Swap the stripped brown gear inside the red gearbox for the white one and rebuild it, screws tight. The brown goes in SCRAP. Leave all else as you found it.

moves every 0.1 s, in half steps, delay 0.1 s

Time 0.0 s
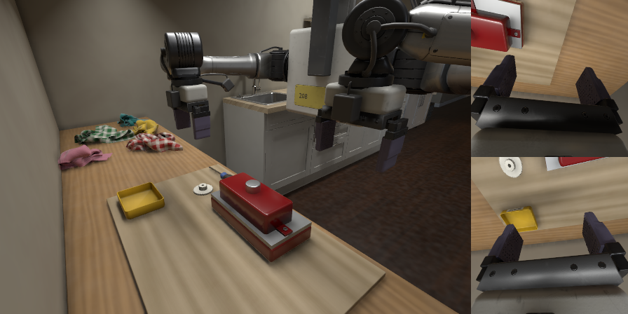C523 R469542392500600500557500418094e450507470 L543539340500600500557500418094e618506309

hold
E490499
E465496
E432491
E406488
E398487
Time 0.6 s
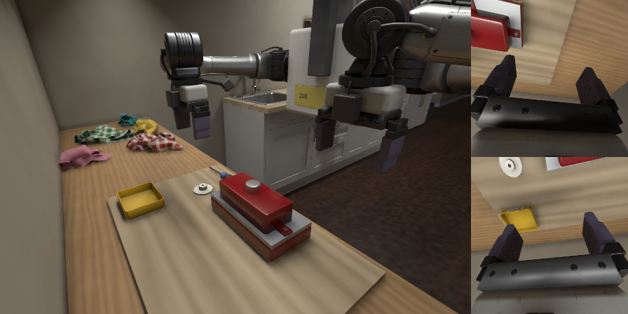C523 R469542392500600500557500418094e450507470 L543539340500600500557500418094e618506309

E412489
E443493
hold
hold
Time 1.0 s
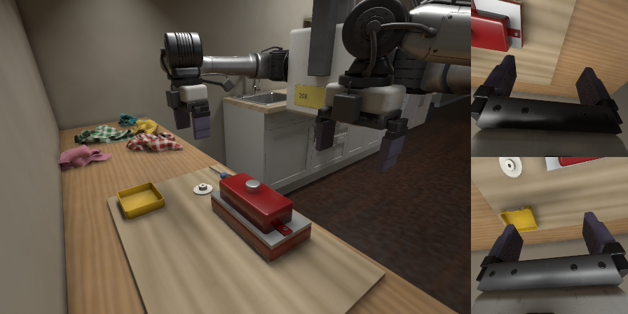C523 R469542392500600500557500418094e450507470 L543539340500600500557500418094e618506309

hold
hold
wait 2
R502504510500492500460 L490502511504500502464
R504512522500482500460 L476504524507500504500
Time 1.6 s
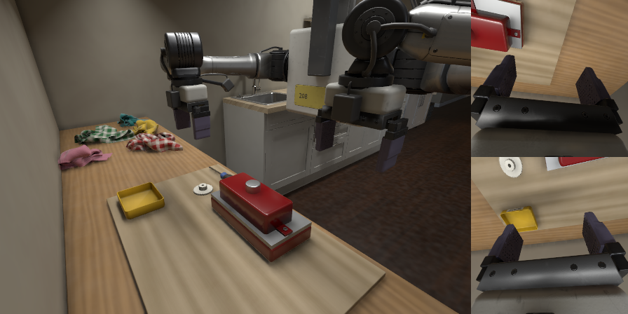C523 R469542392500600500557500418094e450507471 L543539340500600500557500418094e617506309

R506522539500470500460 L455508544513500509500
R510528555500458500460 L436512562518500514500
R510534566500448500460 L425514574523500516500
R511536574500444500464 L420514580525500517500
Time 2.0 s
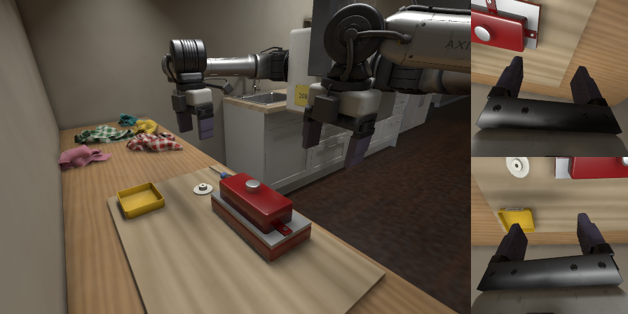C523 R470547401500600500575500434069e447511480 L533541349493599510557512418065e606508308

R513538574500442500500 L420514580525500517500e428514503
R514538573500442500500 L420512580525500517500
R514538573503442499500 L418512579525500517500
R511538574503442499500 L417514581525500517500
